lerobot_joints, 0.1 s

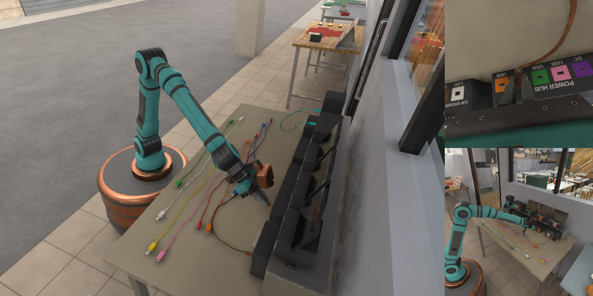R joints 39 17 98 44 27 -59, 793 -497 46, 71 -16 -68, 22 98 0, 11. Camera 773 -1183 783, -17 79 -60, 98 22 1
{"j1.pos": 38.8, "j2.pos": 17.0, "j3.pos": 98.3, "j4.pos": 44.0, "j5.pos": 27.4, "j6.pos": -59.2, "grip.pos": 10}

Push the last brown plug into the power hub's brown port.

{"j1.pos": 38.3, "j2.pos": 18.1, "j3.pos": 96.8, "j4.pos": 43.1, "j5.pos": 27.3, "j6.pos": -57.9, "grip.pos": 0}
